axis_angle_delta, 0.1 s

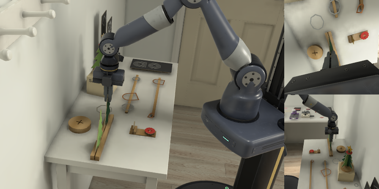R 505 -238 138, 0 0 -100, -83 55 0, 2. Base. Camera 960 840 867, -42 -75 -52, -89 45 8

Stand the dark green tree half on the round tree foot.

position: 0.2 -0.1 2.0; rotation: -0.05 0.30 -0.95 0.8; gripper: 0.0
base: 0.0 0.0 0.0
